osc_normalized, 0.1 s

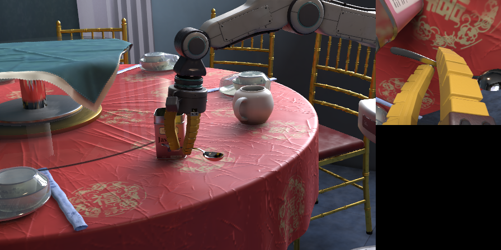R 677 53 812, 13 1 -99, -93 35 -12, 13. Camera 915 1210 1254, -20 -93 -31, -97 23 -5

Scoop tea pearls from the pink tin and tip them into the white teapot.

[0.032, -0.029, 0.092, -0.015, -0.086, 0.069, 0.81]
